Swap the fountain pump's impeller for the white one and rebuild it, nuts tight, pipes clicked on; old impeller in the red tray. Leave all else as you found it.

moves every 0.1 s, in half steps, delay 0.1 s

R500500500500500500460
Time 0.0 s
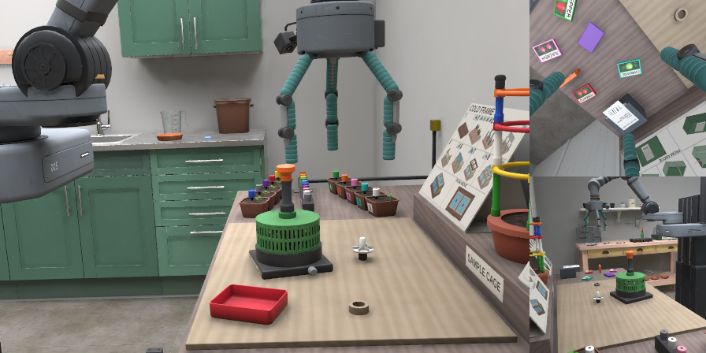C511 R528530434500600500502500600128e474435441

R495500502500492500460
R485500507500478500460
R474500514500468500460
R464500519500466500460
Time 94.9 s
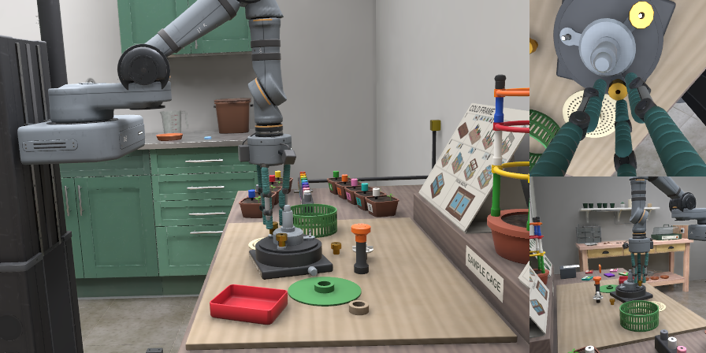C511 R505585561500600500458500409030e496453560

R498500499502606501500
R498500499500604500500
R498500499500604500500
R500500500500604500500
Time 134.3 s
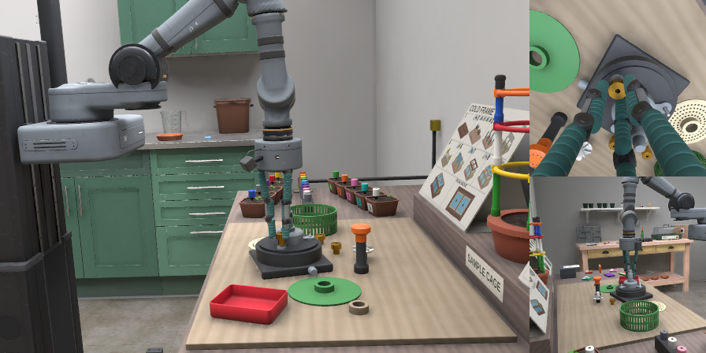C511 R509585540500600500400500496024e496453541

R500498500500390500500
R500500500500388500500
R500500500500388500500
R500500500500398500500
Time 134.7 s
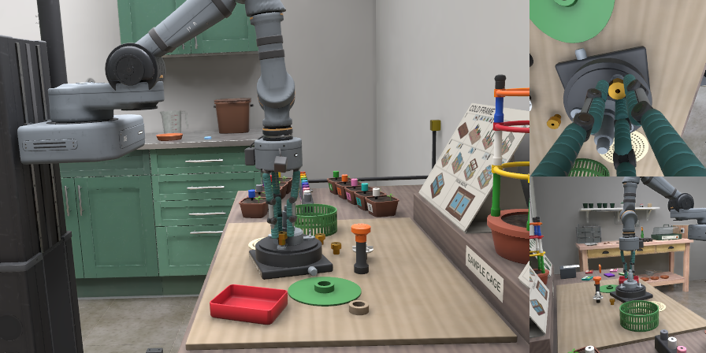C511 R509585539500600500436500423024e495454540

R500498500500438500500
R500496500500478500500
hold
R500498500500500500500
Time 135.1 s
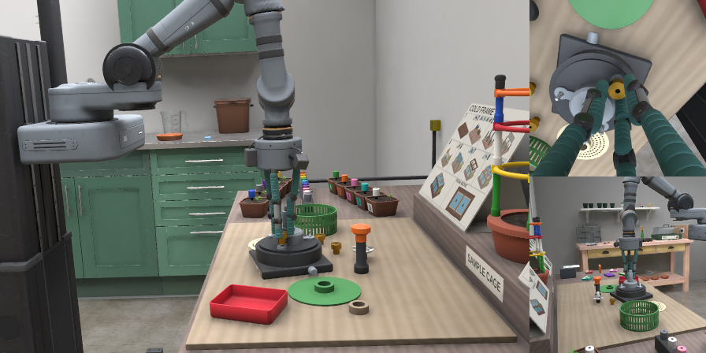C511 R509584539500600500470500405024e494453540

hold
hold
R500500500500500500510
R500500500500500500506
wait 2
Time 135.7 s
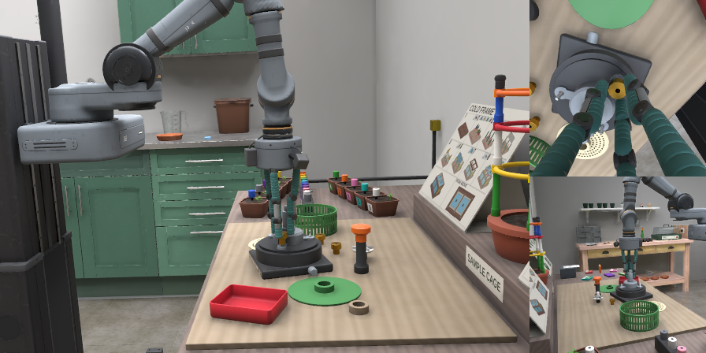C511 R509584539500600500470500405028e494453540

R500502500
R500510500
R500520500500500500490
R500516500
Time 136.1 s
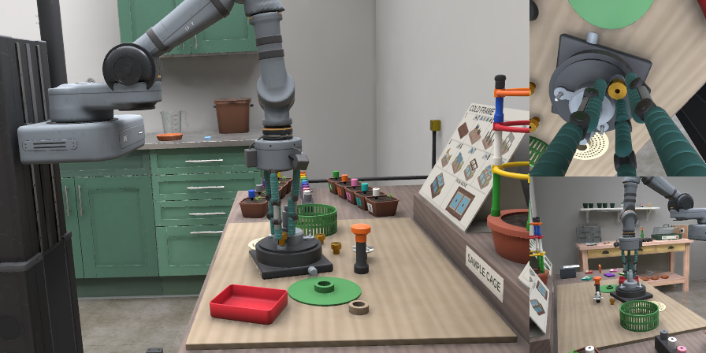C511 R509585539500600500470500405030e495454540

R500508500
hold
hold
R500500500500500500495
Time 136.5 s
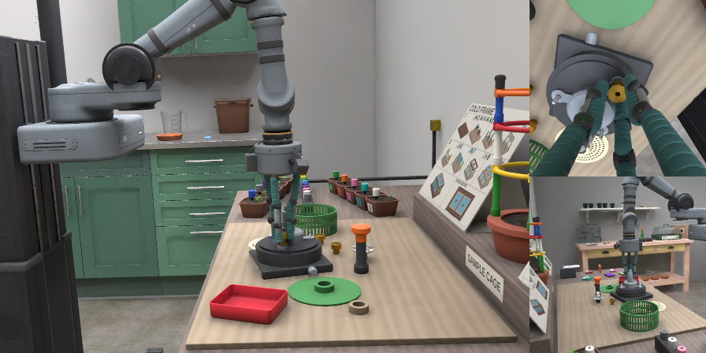C511 R509587539501600500470500405024e496456540

hold
R500498500
hold
hold
hold
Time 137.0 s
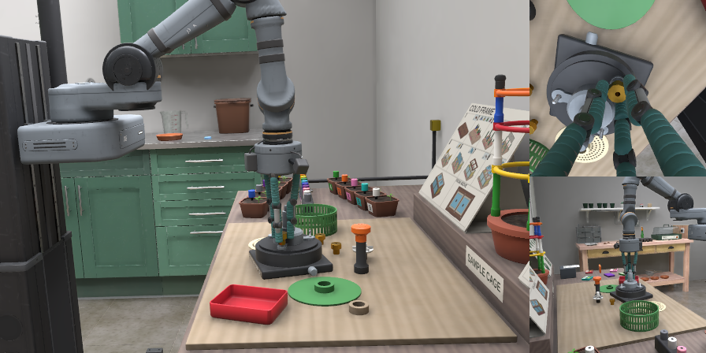C511 R509587539501600500470500405024e496455540

R500486500500516500500
R500472500500532500500
R500458500500538500500
R499452497500540500500
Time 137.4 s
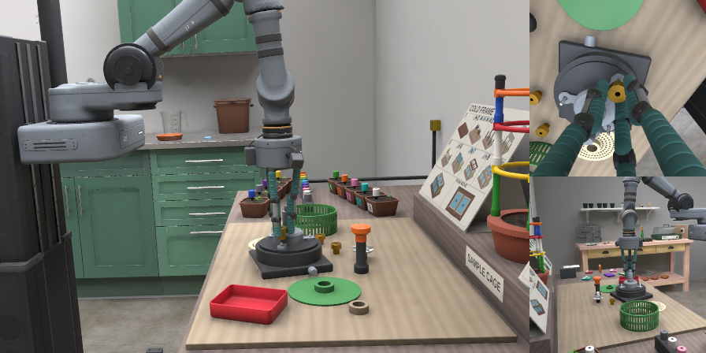C511 R509582539501600500456500410024e494453540

R495464485500540500500
R487486470501538503500
R478512448501538503500
R472534429500538500500
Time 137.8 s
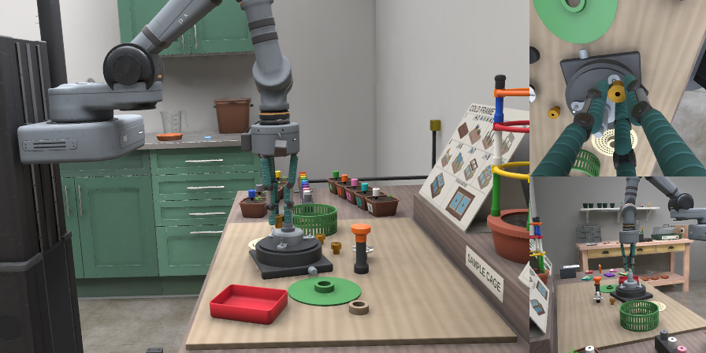C511 R508577535500600500431500427024e489447538

R469554425501538498500
R470568430500538500500
R476580443498538499500
R483584458498538499500
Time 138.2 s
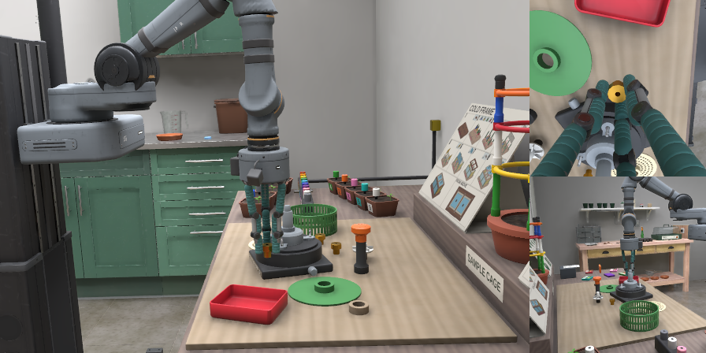C511 R501589519500600500413500450024e492455523

R489574477500538500500
R494552492501536498500
R498526499499522497500
hold
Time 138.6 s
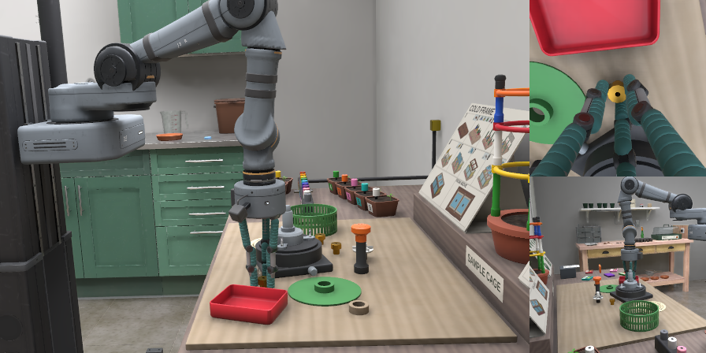C511 R499603515501600500403501475024e498470515

R500506500
hold
hold
R500502500
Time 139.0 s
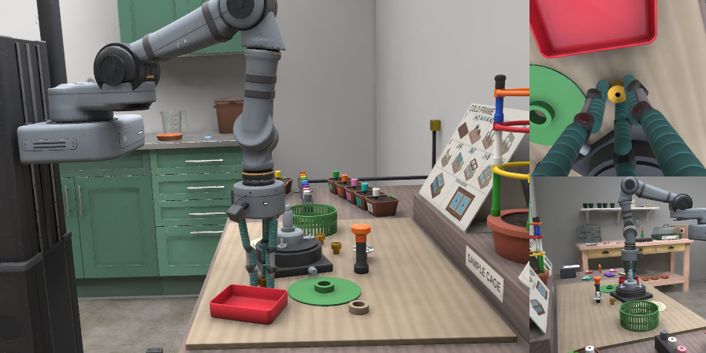C511 R499603515501600500403501477024e498470515

R500500500502500501510
R500500500501500503508
hold
R499498502498498499500
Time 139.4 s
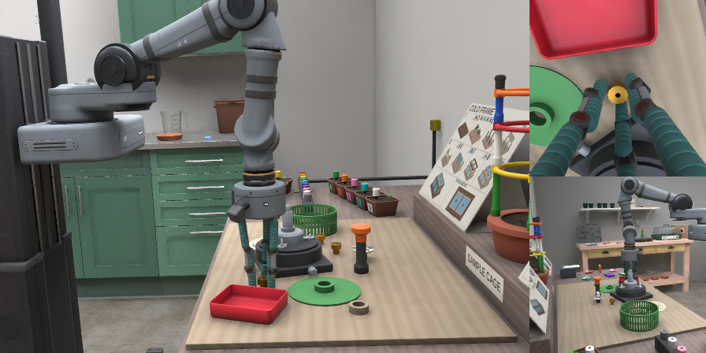C511 R499603515500600500403500477032e498470515

R500496500
R502480501
R501458503
R504436512500494500500
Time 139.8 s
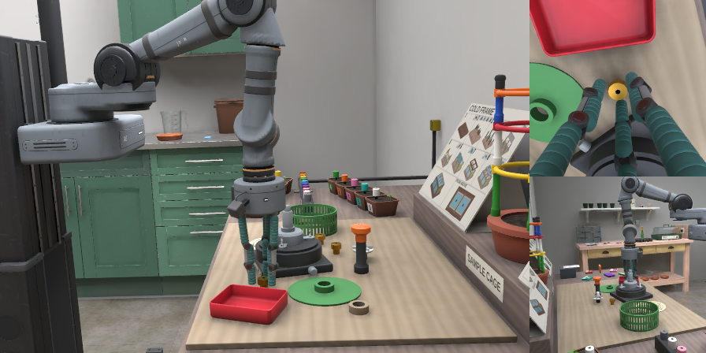C511 R499600515500600500403500476032e498468516

R506420524500490500500
R513416536500488500500
R519422549501486503505
R523430561501486503500
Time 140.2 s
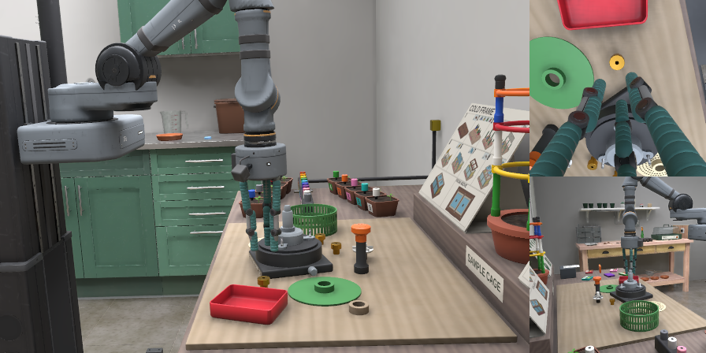C511 R501583521501600500405501469032e491453523

R528438571500486500500
R529446578500488500500
R531456581499488502500
R532468582500486500500
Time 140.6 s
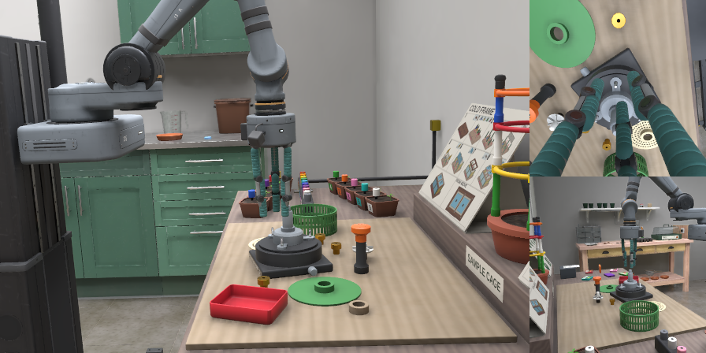C511 R507570536501600500408500460037e485442537

R529482578502488501500
R522498559502492501500
R514508537
R507508517
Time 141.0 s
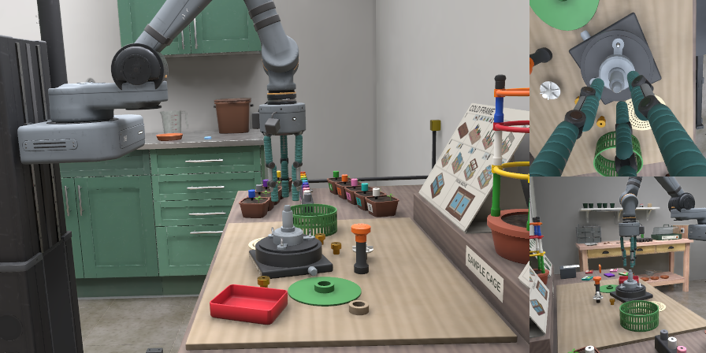C511 R513567551500600500412500453037e485441548

hold
hold
hold
R501528498
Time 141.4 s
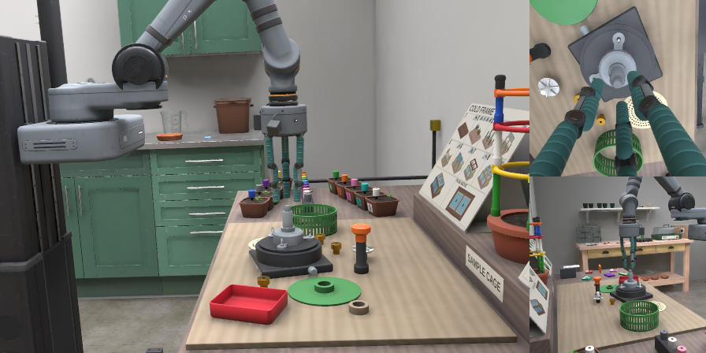C511 R513568552500600500412500453037e486442550

R501554498
R500562500
R502552501500500500480
R500532500
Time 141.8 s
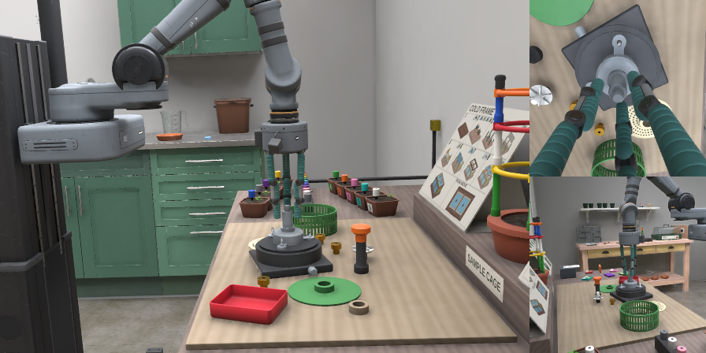C511 R513579552500600500412500453037e492448550

hold
hold
R500500500
hold
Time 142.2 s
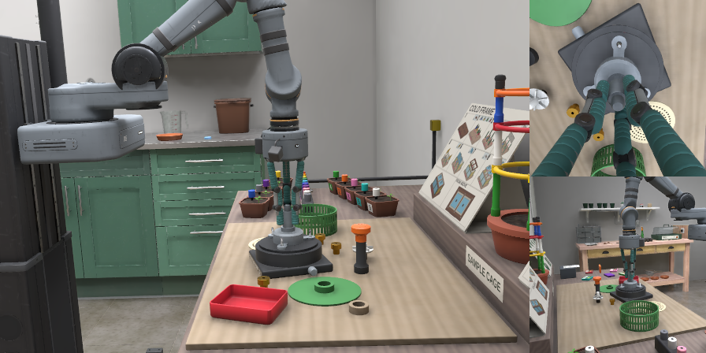C511 R513581552500600500412500453022e495451551

hold
R500484500
R500470500
R498460499
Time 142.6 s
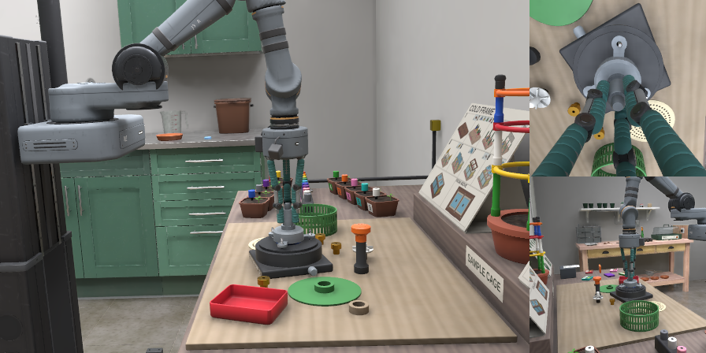C511 R513579552500600500412500453022e494450551

R497456501500502500500
R492458510500506500500
R482464521500512500500
R468470548499514502500
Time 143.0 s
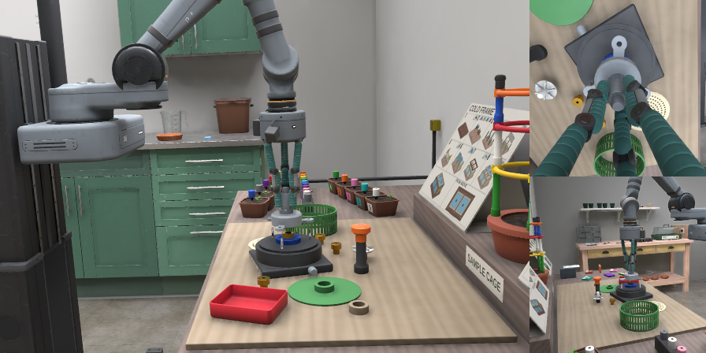C511 R512570553501600500410501456022e488444551

R459474574499516502500
R456480593500516500500
R458488600500514500500
R461496603499514502500
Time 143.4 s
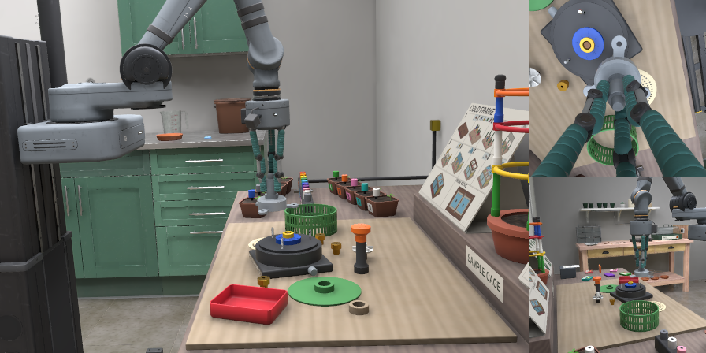C511 R503565570501600500406501467022e481438561

R465504604501516503500
R469512606502516501500
R473518605502516501500
R479528605500516500500
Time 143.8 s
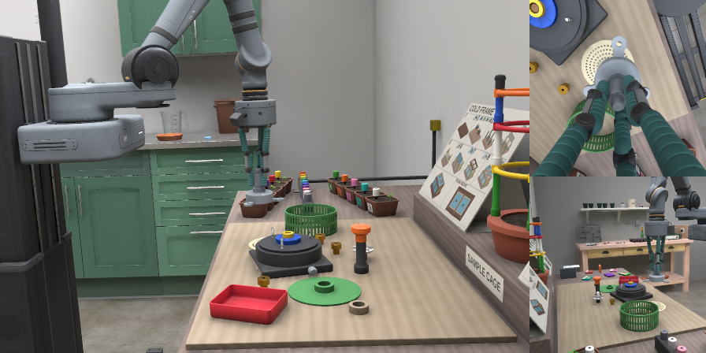C511 R496566592500600499402500478022e477438579

R483538602500516500500
R487548597503514499500
R492560588503514499500
R498574571503516499500
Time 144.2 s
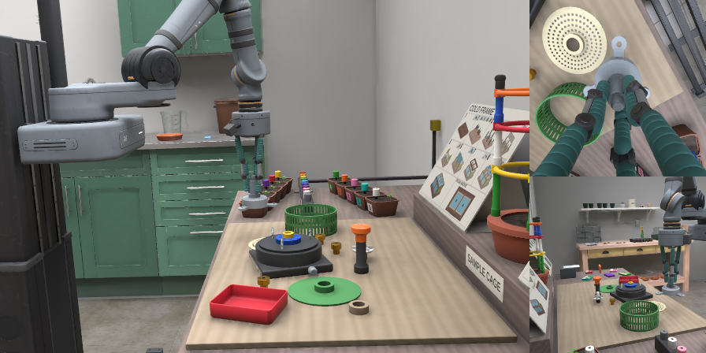C511 R493576614500600499401500489022e478445600

R503584556503514499500
R507578534503508499500
R505562515
R504532501
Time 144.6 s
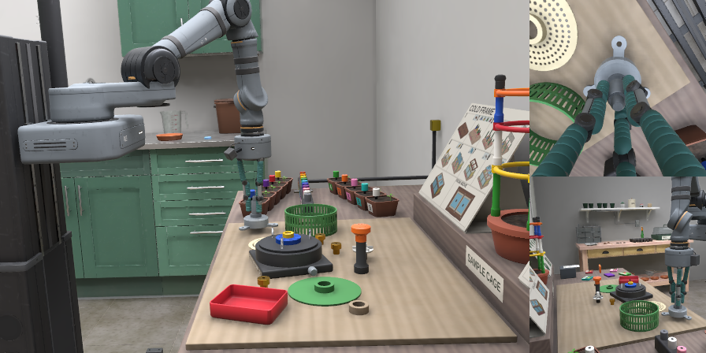C511 R493593625500600499400500498022e482460615

R503508499
R503502499500500500500
hold
hold
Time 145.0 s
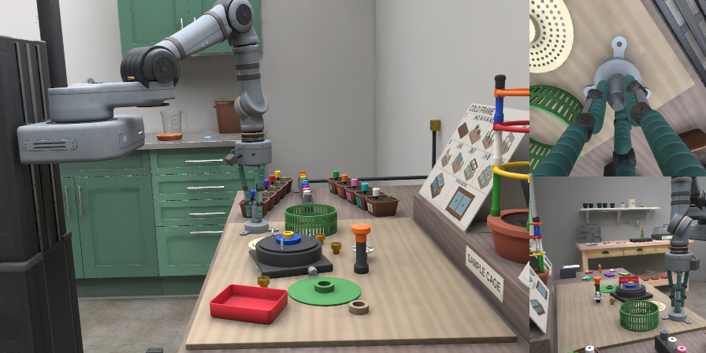C511 R493595625500600500400500498022e484464616

R500500500
hold
hold
hold
R500500500500500500513
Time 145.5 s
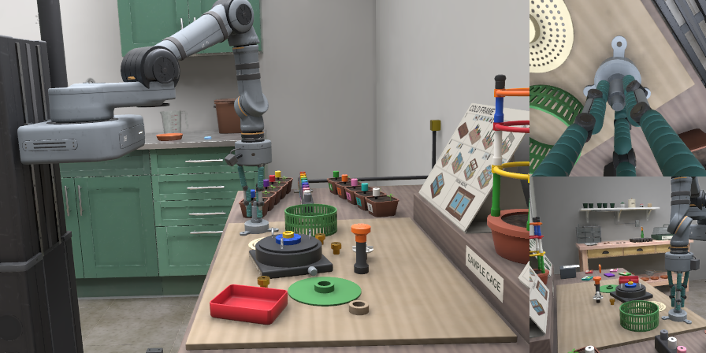C511 R493595625500600500400500498022e484464616

hold
hold
hold
hold
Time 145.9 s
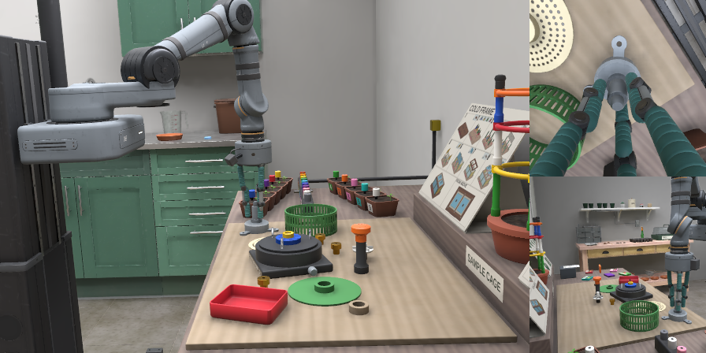C511 R493595625500600500400500498035e484464617

R501482498
R503462499
R503444499
R499434497
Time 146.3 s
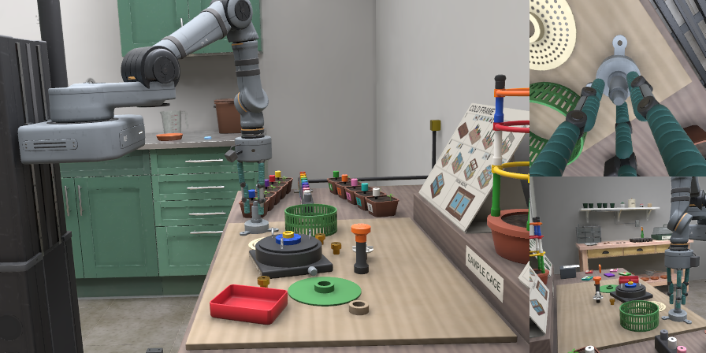C511 R494591625500600500400500498035e482460615

R503444486500502500500
R508464471
R516478444
R523484419499502502533
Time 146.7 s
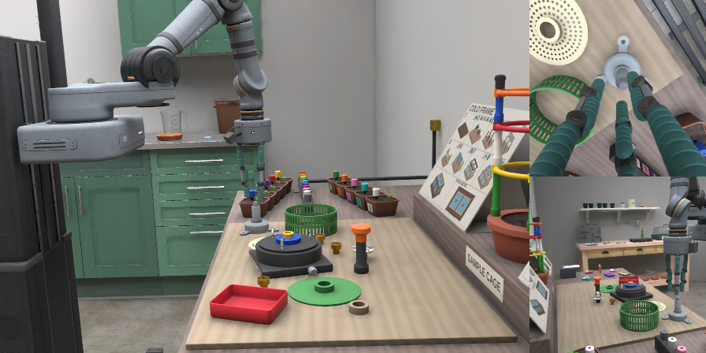C511 R494579622501600500400501499035e479450608

R528488404500504500500
R527494399
R527500399500502500500
R527502399
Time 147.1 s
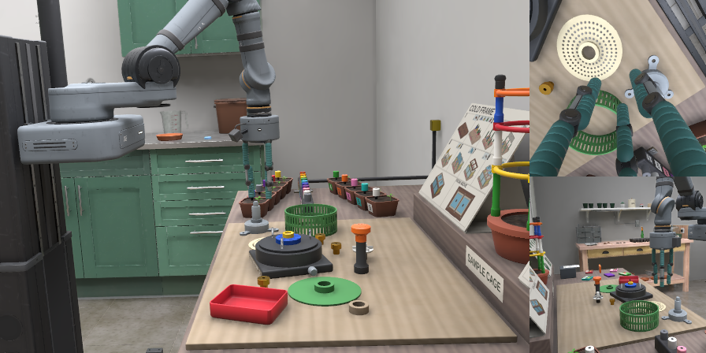C511 R500577602501600500400501500048e484447593

R528504397499502502500
R528506397
R530510398498504499500
R527512399
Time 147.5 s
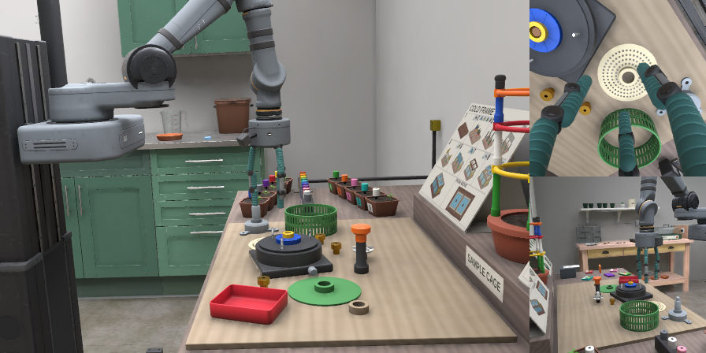C511 R506578580500600501400500502068e490447574

R526516403
R527518408500502500500
R521520423
R514522448
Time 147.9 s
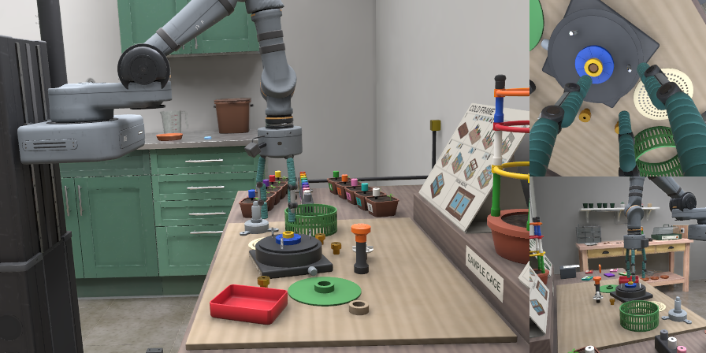C511 R511581559500600500400500503068e495451557

R509516476
hold
hold
hold
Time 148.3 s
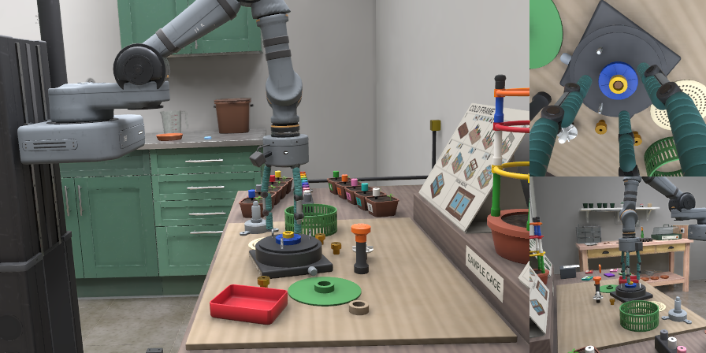C511 R514584552500600500400500504068e497454551

R498514499
R498528499
R500532500
R502528501500500500482
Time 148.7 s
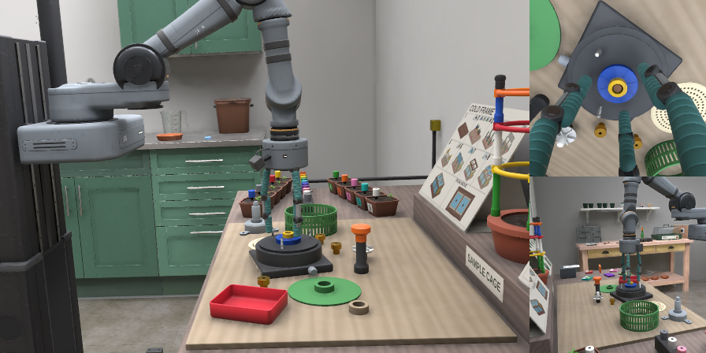C511 R513587552500600500400500504068e499456551

R500516500
R499506502
hold
hold
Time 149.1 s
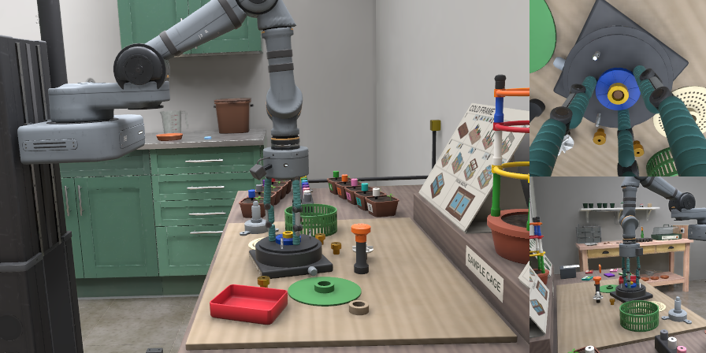C511 R513591552500600500400500504055e501460551

hold
R500492500500500500494
R500480500
R498466499
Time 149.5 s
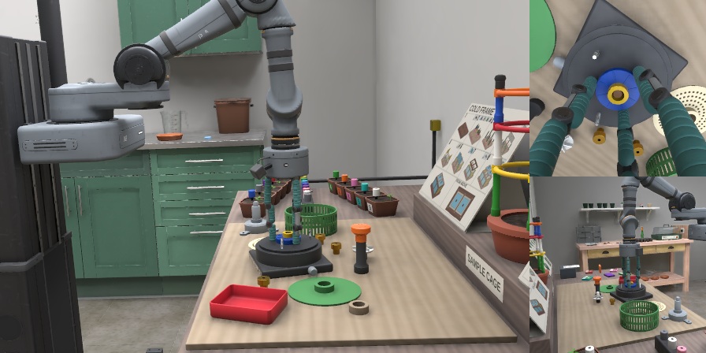C511 R513591552500600500400500504054e501459552

R498458499
R502458501
R507462505
R520472516
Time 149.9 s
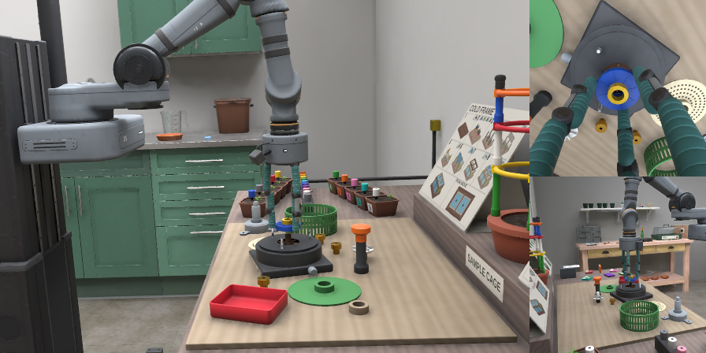C511 R513582552500600500400500504054e496452551

R537482528
R559492544
R576502555
R584512562499500497500
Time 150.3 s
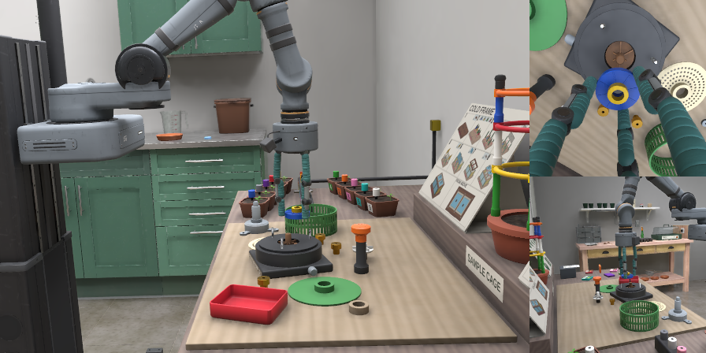C511 R521578558500600500400500504054e496451555

R586518563
R584528562
R582538561
R578552555
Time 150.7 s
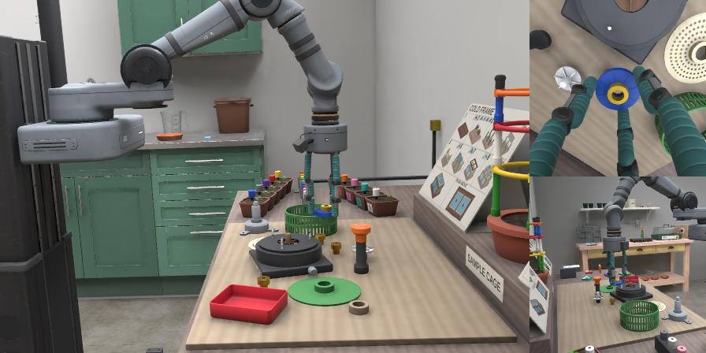C511 R539582571499600499400499504054e503462565

R570562548
R554570538
R537574526
R522564514
